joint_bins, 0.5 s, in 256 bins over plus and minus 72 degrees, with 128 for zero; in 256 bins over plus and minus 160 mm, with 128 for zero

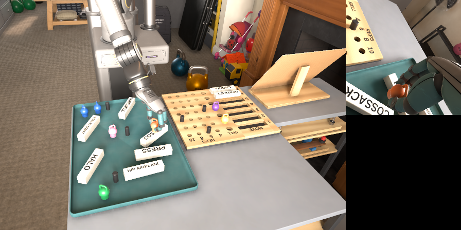R joints 30 45 32 109 3 0 -42, 533 44 81, 1 -1 -100, 90 44 0, 21, tips 13 20 105, 18 54 105, 3 53 105. Torso joints 516. Base. Camera 1096 -95 548, -76 26 -60, 29 96 5

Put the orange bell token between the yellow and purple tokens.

113 133 138 125 119 137 121 18 128 128 128 128 128 128 128 128 128 128 128 128 128
